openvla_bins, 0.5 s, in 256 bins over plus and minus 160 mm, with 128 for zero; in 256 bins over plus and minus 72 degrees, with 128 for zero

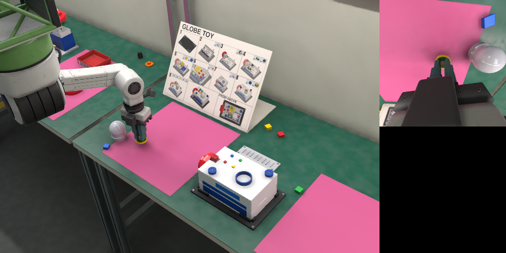R -175 31 1600, 8 77 64, -89 -23 40, 13. Base. Camera 1068, -8 -77 -64

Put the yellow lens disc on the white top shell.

187 126 54 127 118 120 28 128 128 128
